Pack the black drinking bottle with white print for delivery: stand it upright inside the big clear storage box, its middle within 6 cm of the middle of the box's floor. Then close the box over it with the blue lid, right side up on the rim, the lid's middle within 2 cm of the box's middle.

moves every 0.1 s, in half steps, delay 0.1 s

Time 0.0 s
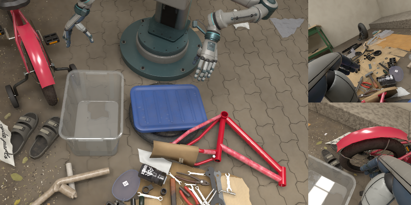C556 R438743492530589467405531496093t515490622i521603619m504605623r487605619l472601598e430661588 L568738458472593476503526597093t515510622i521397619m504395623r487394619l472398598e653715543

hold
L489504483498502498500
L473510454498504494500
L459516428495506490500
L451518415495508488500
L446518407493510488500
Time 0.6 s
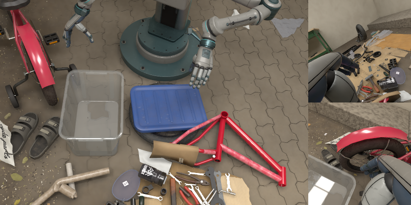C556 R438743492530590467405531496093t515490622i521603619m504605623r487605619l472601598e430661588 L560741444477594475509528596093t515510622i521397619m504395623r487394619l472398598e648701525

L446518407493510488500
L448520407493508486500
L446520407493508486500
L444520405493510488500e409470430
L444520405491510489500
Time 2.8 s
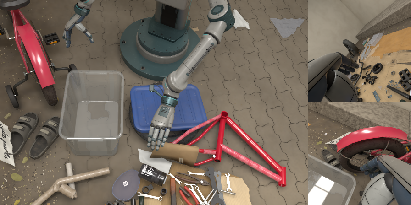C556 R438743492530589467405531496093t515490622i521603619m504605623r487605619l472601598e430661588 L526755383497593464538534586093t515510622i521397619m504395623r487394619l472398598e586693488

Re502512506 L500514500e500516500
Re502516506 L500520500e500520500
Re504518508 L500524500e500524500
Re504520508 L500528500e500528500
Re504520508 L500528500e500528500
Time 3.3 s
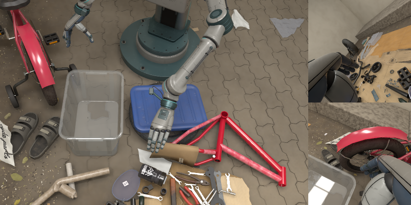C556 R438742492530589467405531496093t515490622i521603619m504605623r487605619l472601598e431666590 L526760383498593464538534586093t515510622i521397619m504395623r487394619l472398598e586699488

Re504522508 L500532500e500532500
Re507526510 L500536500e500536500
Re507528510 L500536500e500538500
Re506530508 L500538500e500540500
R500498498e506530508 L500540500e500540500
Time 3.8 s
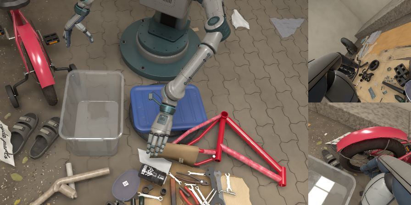C556 R438742492530589467405531496093t515490622i521603619m504605623r487605619l472601598e433673593 L526770383497593464538534586093t515510622i521397619m504395623r487394619l472398598e586709488

Re508530507 L500544500e500542500
Re508532507 L500544500e500544500
Re508530507 L500544500e500544500
Re508530505 L500544500e500542500
Re508530505 L500546500e500544500
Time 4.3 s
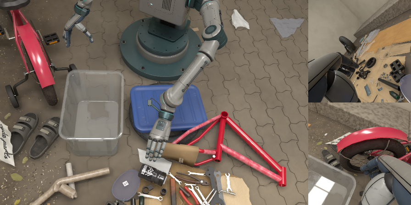C556 R438742492530589467405531496093t515490622i521603619m504605623r487605619l472601598e435681595 L526782383497593464538534586093t515510622i521397619m504395623r487394619l472398598e586721488

Re508530505 L500546500e498544500
Re508530503 L500544500e498542500
Re510530503 L500542500e500540500
Re510530503 L500540500e500542500
R500502500e510532501 L498540500e500542500
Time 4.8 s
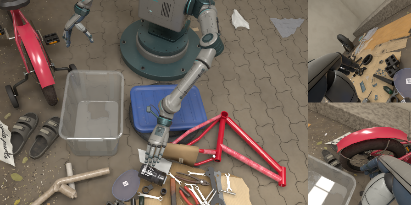C556 R438742492530589467405531496093t515490622i521603619m504605623r487605619l472601598e437690596 L526794383498593464537534586093t515510622i521397619m504395623r487394619l472398598e586732488

Re510530501 L500540500e500540500
Re510530501 L500538500e500540500
R500500498e512530499 L500536500e502538500
Re512530499 L500534500e502538500
Re512528499 L500532500e502534500
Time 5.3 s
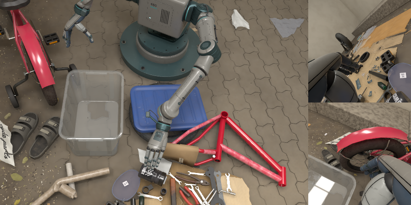C556 R438742492531589467405531496093t515490622i521603619m504605623r487605619l472601598e440698596 L526805383498593464538534586093t515510622i521397619m504395623r487394619l472398598e586743488

Re510522499 L500526500e500528500
Re506518500 L500524500e500524500
Re506516500 L500522500e500522500
R498502500e506514500 L500520500e500518500
Re504512500 L500516500e500514500
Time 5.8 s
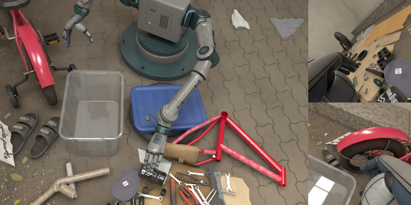C556 R438742492531589467405531496093t515490622i521603619m504605623r487605619l472601598e442703596 L526811383498593464538534586093t515510622i521397619m504395623r487394619l472398598e586750488

R500502500 L500510500e500510500
L500506500e500506500
Le500506498
hold
hold
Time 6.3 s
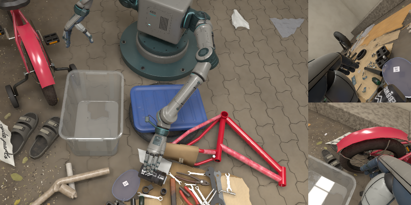C556 R438743492531589467405531496093t515490622i521603619m504605623r487605619l472601598e443704595 L526813383497593464538534586093t515510622i521397619m504395623r487394619l472398598e586751488

hold
L500526494
L497550488500498500500
L493562488
L495558488
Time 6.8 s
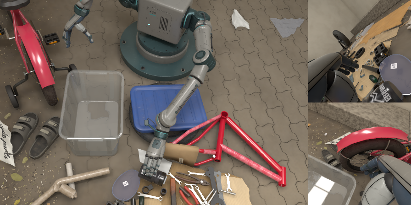C556 R438743492531589467405531496093t515490622i521603619m504605623r487605619l472601598e443704595 L525822381498593464537534586093t515510622i521397619m504395623r487394619l472398598e581758487

R500500500 L497556492
L498554494
L498548496
L500544498
L500536498
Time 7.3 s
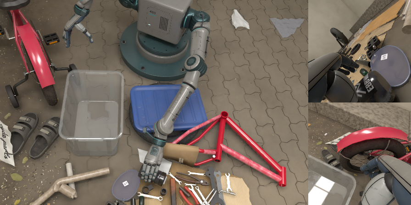C556 R438743492531589467405531496093t515490622i521603619m504605623r487605619l472601598e443704595 L525835380498593464537534586093t515510622i521397619m504395623r487394619l472398598e574769489

L500530498
L498518498
hold
hold
Lt500495500i500504501m500505500r500505500l500503502
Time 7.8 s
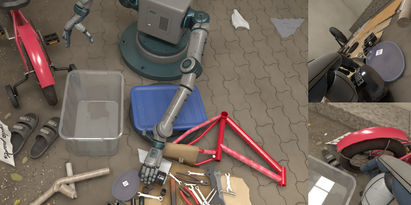C556 R438743492531589467405531496093t515490622i521603619m504605623r487605619l472601598e443704595 L524840379498593464537534586093t515510622i521397619m504395623r487395619l472399598e571773490

hold
L500502500t500495500m500505500r500505500l500503502
Lt500496500m500504500r500504500l500503501
Ll500502501
Li500502501r500501500
Ll500501501
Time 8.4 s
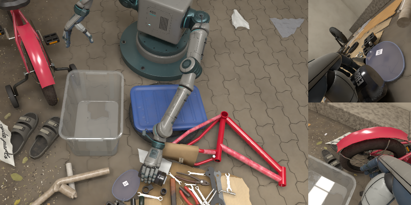C556 R438743492531589467405531496093t515490622i521603619m504605623r487605619l472601598e443704595 L524840379498593464537534586086t515503622i521401620m504402623r488402620l472403601e571774490

Li500502501l500501500
Lt500495500i500502501m500505500r500504500l500502501
L500502500i500504501l500503501
L500504500t500490500i500510502m500510500r500509500l500508503
L500506500t500495500i500503501m500501500r500505500l500504502
L502508500t500485500i500507501m500504500r500505500l500504502
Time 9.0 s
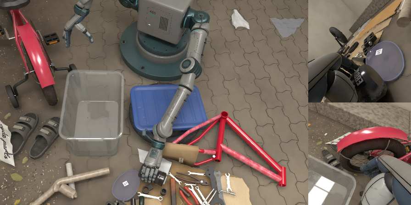C556 R438743492531589467405531496093t515490622i521603619m504605623r487605619l472601598e443704595 L524840379498593464537534586071t515495622i521409622m504410623r488409620l472409603e571774490

L500508500t500503500i500501500m500505500r500504500l500501500
L500508500i500499500m500505500r500504500l500503501
Lt500493500i500508501m500501500r500500499l500504501
Lt501474497i499517501m500505499r500503500
Lt502459491i499525500m500510499r500505500l500503501
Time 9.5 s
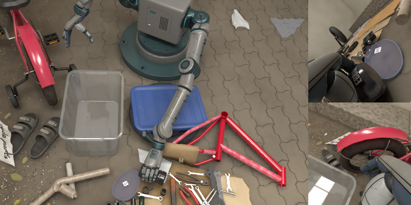C556 R438743492531589467405531496093t515490622i521603619m504605623r487605619l472601598e443704595 L525842379498593464537534586068t515494622i521411623m504413623r488413619l472414605e570776491

Lt503459490i499525499r500507500
Lt503458489i500526499m500512499l500503501
hold
Lt503457488r500506500
hold
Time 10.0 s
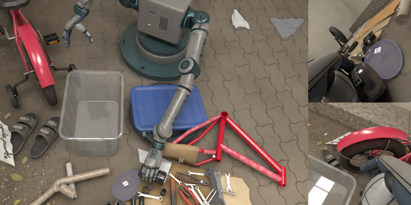C556 R438743492531589467405531496093t515490622i521603619m504605623r487605619l472601598e443704595 L525842379498593464537534586064t515493623i521413623m504415623r487414619l472418606e570776491

R502500500 L500494500
R512498493500494504500e498504494 L500474502
R521494485501486508500e495506486 L502448506
R529492480501482512500e503500482 L507424510498500498500
R535490476499480514500 L507408516496502496500
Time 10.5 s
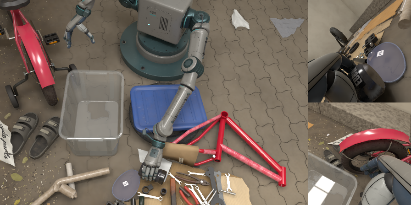C556 R441742489529591470404527489093t515490622i521603619m504605623r487605619l472602598e443705593 L525834380498593463537535586064t516493623i521413623m504415623r487414619l472418606e577764488

R539490476499478514500 L508402528490504493500
R538490474499478514500 L506402538481506487500
R538488474499478514500 L507404544477508483500
R537490476501478514500 L507408546475508482500e561440518
R539490476501478514500 L503410546473510482500
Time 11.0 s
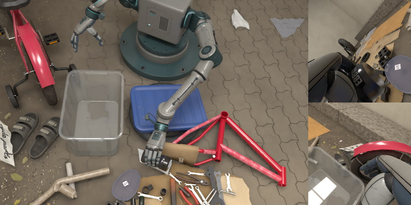C556 R451739483522594475406514470093t515490622i521603619m504605623r487605619l472602598e447702588 L527808388505586449545544578064t516493623i521413623m504415623r487414619l472418606e594743490

R538490474499478514500 L497416546471510480500
R538488474499478514500 L487430545471510480500
R539490476501478514500 L479446541473510480500
R539490476501478514500 L473452542473508480500
R537490476499478514500 L469454542471508480500e493476508
